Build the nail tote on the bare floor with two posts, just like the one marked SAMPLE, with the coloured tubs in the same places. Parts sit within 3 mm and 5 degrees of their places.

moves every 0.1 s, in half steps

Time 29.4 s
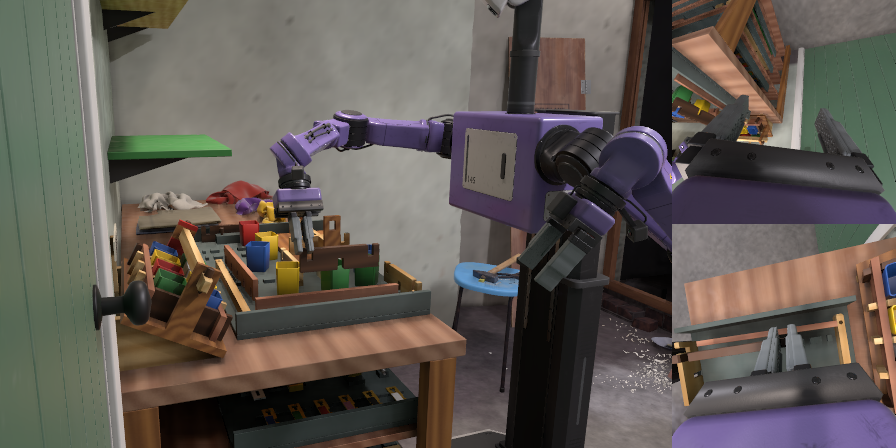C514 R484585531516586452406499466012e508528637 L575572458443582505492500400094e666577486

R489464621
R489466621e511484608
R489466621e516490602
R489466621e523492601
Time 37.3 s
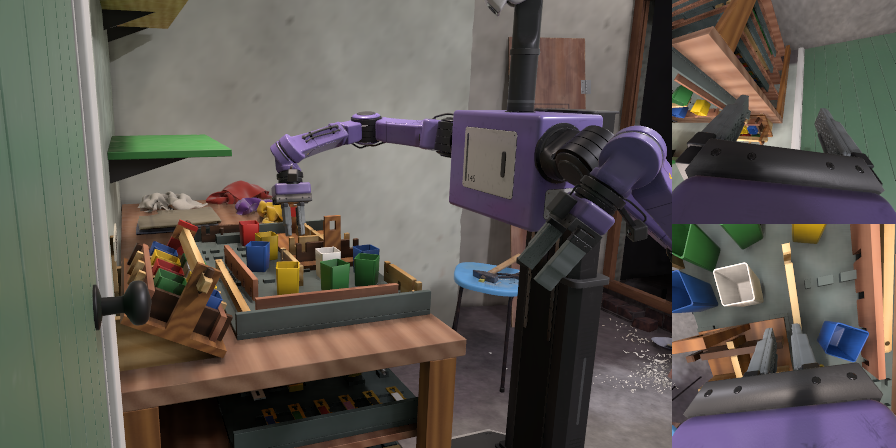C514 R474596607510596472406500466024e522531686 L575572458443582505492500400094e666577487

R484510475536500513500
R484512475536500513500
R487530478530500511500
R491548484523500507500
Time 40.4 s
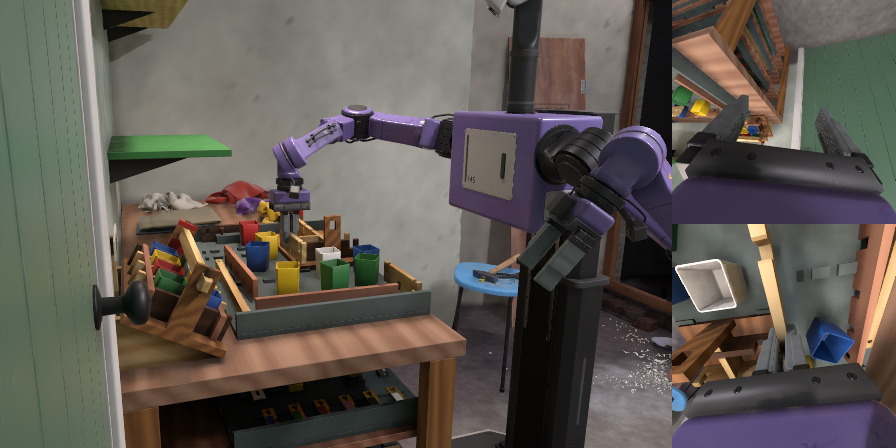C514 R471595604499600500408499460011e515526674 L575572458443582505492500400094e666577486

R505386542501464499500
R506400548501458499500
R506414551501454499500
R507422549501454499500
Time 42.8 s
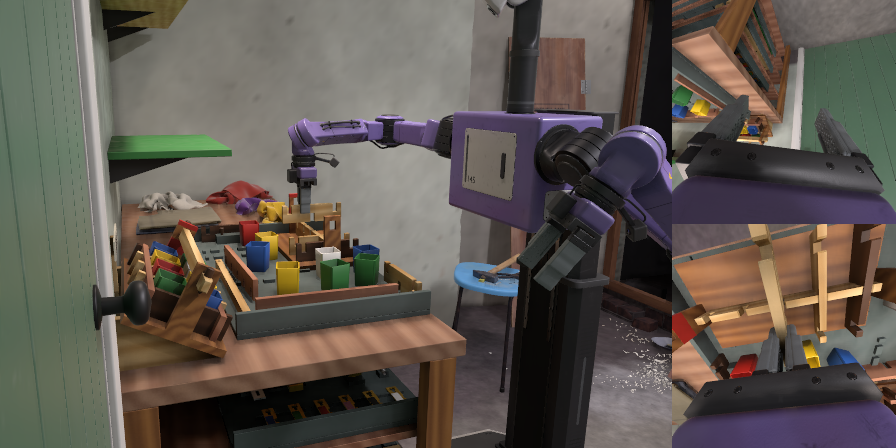C514 R477589651500600500534500406011e542533705 L575572458443582505492500400094e666577486

hold
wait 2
R501522501
R503542503499500501500
R503554503
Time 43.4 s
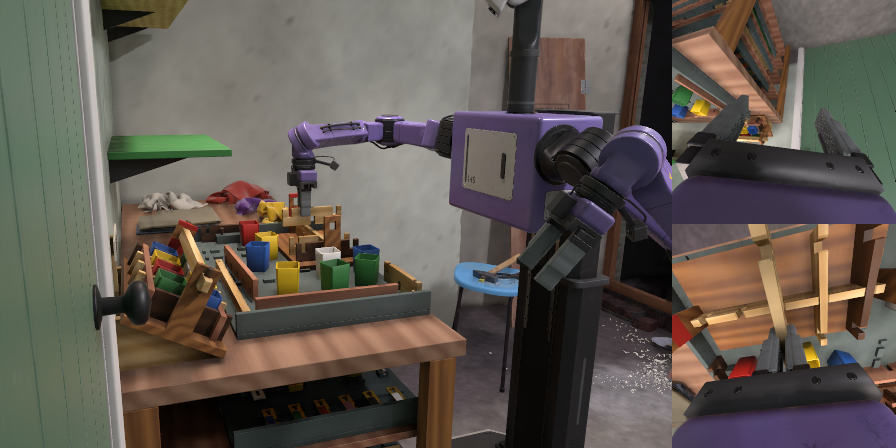C514 R477591651500600500534500406011e542534705 L575572458443582505492500400094e666577486

R501548501
R500544500
R500540500
R500540500
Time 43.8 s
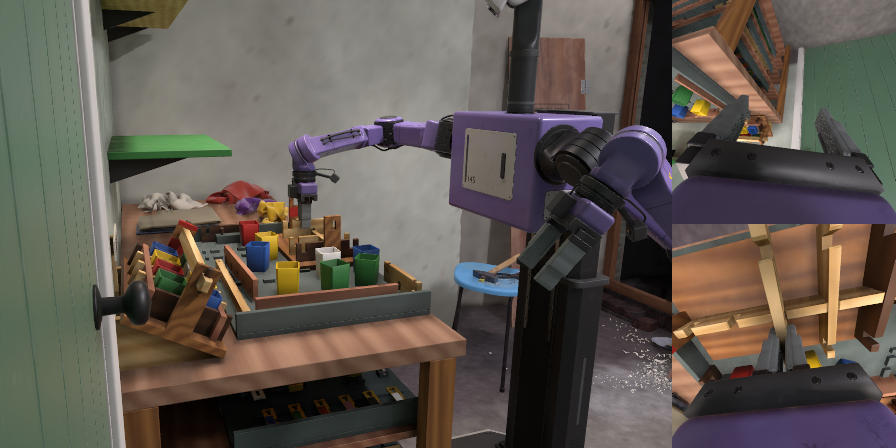C514 R477600651500600499534500406011e542535705 L575572458443582505492500400094e666577486

R501538499
R500532500
R500524500
R501516501
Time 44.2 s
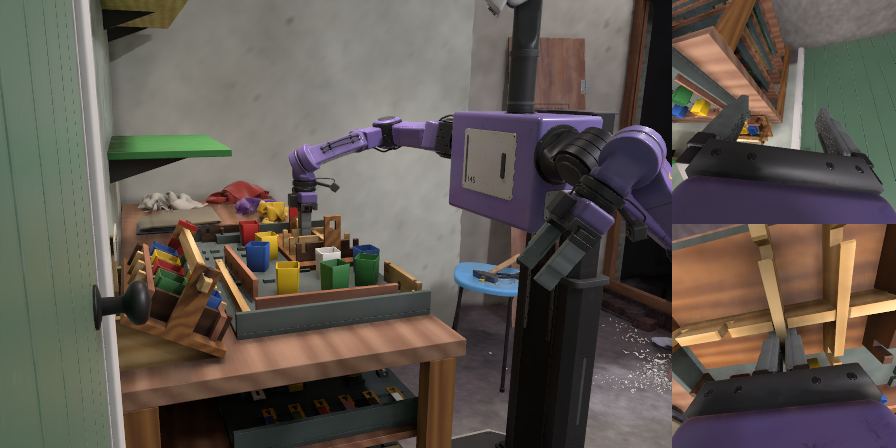C514 R477607651500600500534500406011e541535704 L575572458443582505492500400094e666577486

hold
hold
R500500500
hold
R500500500500500500515
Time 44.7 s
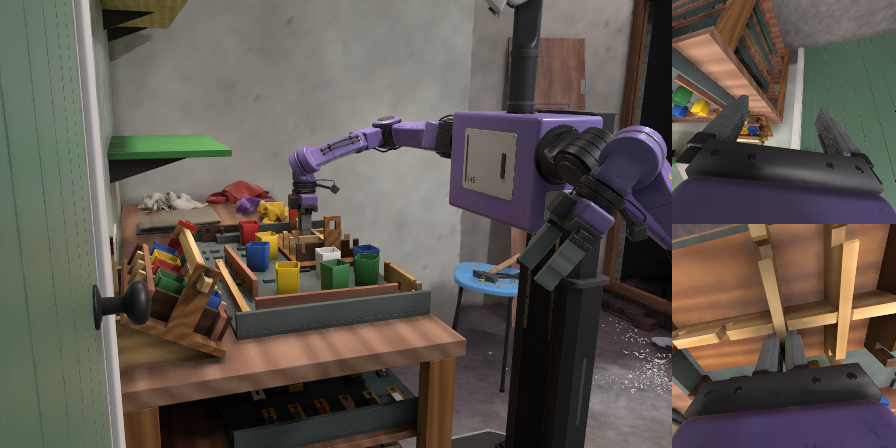C514 R478608651500600500534500406011e541535704 L575572458443582505492500400094e666577486

R500500500500500500509
hold
hold
hold
hold
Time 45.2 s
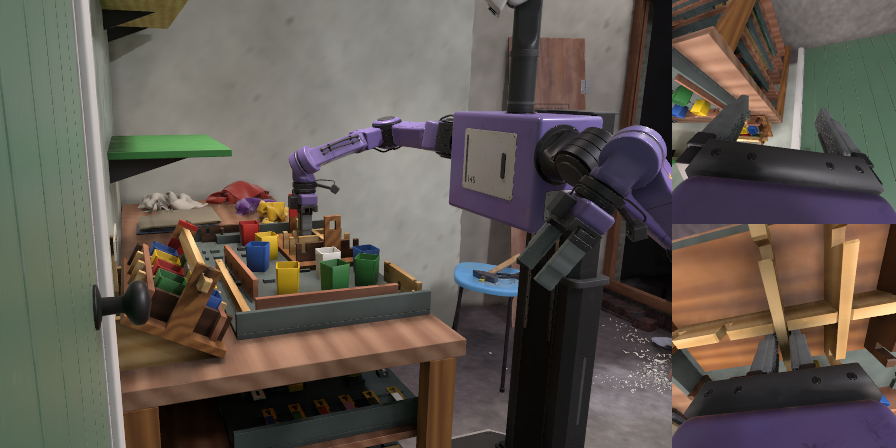C514 R478608651500600500534500406020e541535704 L575572458443582505492500400094e666577486

R500472500
R501444496
R513414479500490500500
R529408459500480500500
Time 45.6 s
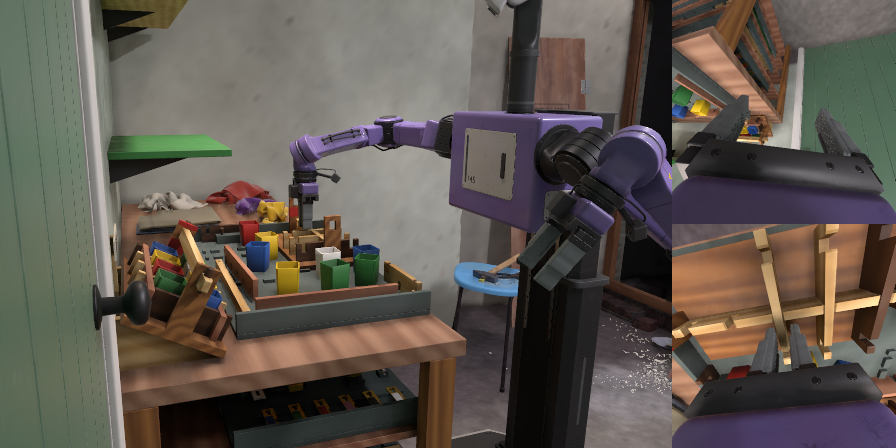C514 R478600650500600500535500406020e542535705 L575572458443582505492500400094e666577486

R546414436500468500500
R556426422500460500504
R563436414501456499500e477490487
R563442411501456499500
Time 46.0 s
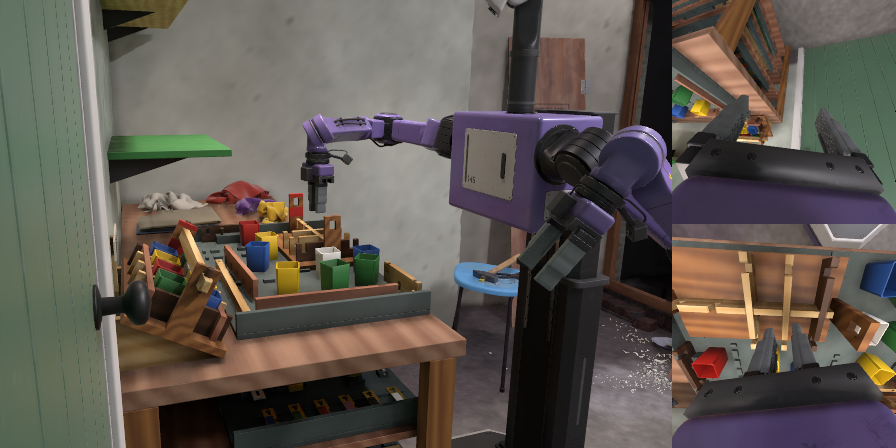C514 R489584636499600500558500418024e540532704 L575572458443582505492500400094e666577486

R563452411501456499500
R563462411500456500500
R563476411499454499500
R564490413500454497500
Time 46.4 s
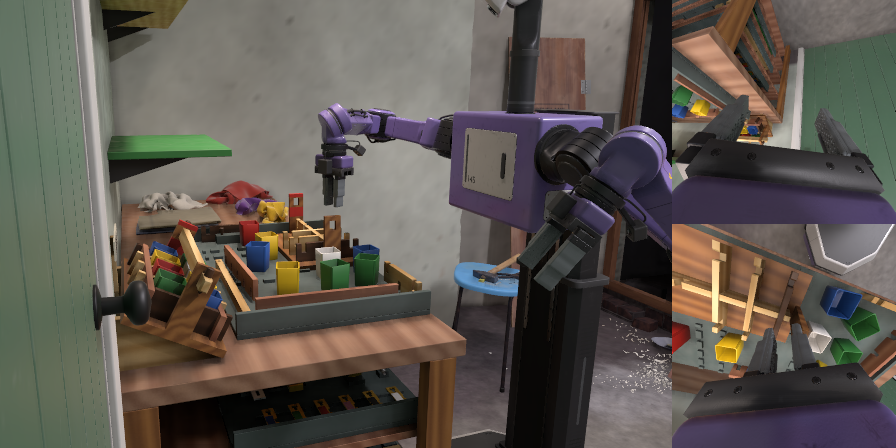C514 R500578620499600500578500437024e533529698 L575572458443582505492500400094e666577486

R563498411500456497500
R563502414500456500500e452486446
R561510413500456500500e448494438
R563520414499456499500
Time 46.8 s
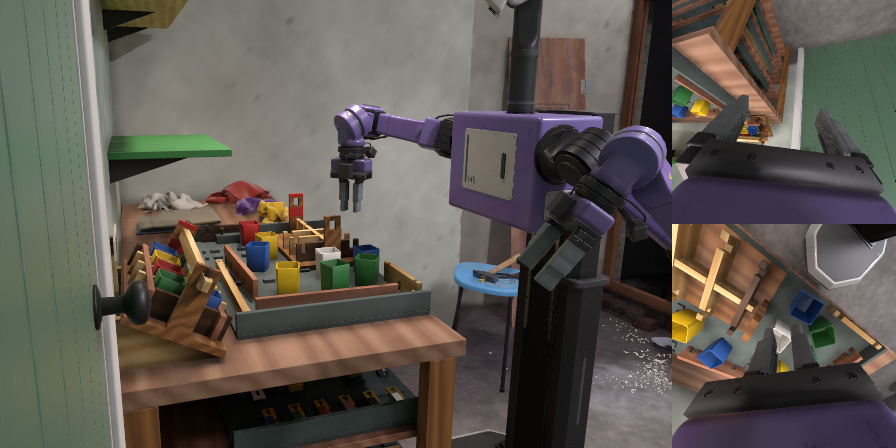C514 R509578606499600500591501458024e524526689 L575572458443582505492500400094e666577486

R563530411499456499500
R563536411499456499500
R563540411500456500500e451510411
R561542413500456500500e455520406
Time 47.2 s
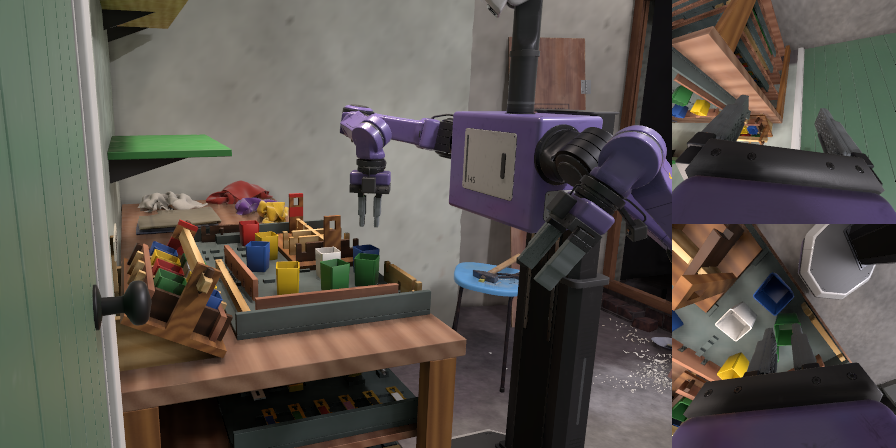C514 R521584590500600501599500484024e515526674 L575572458443582505492500400094e666577486

R561542413497456500500
R561542413497456500500
R563542414499456499500e477528391
R563546414499456499500e484534392
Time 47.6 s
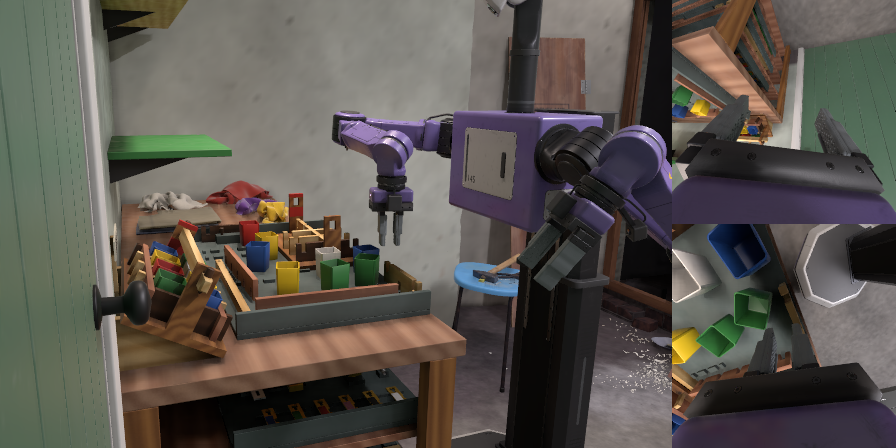C514 R533593573500600501599500515024e509529655 L575572458443582505492500400094e666577486

R556560422499460499500e490548403
R546572434497468500500e499556416
R527556457499480501500
R513532479497490500500
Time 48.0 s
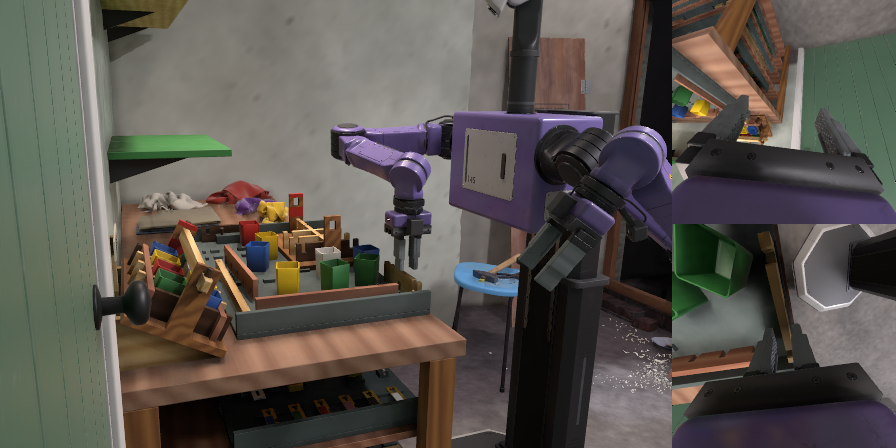C514 R541603563500600501595500533024e508538639 L575572458443582505492500400094e666577486

hold
hold
hold
hold
hold
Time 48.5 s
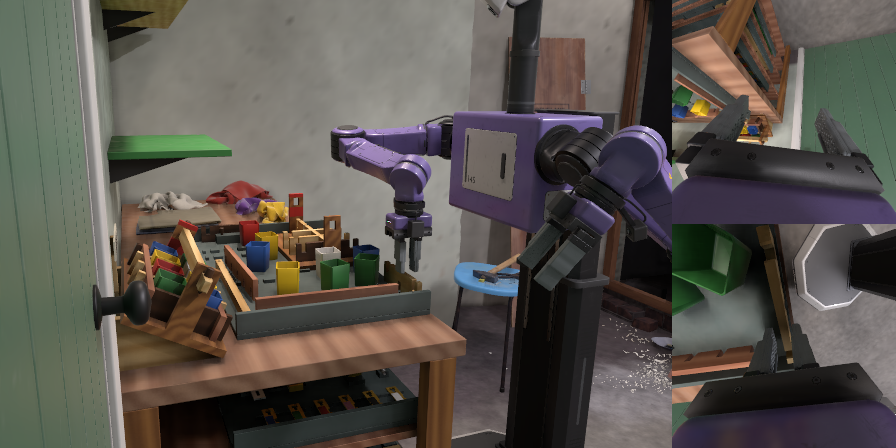C514 R541604562500600500594500534024e508539638 L575572458443582505492500400094e666577486

R499514501
R500530503
R500542503
R500542503e503528500
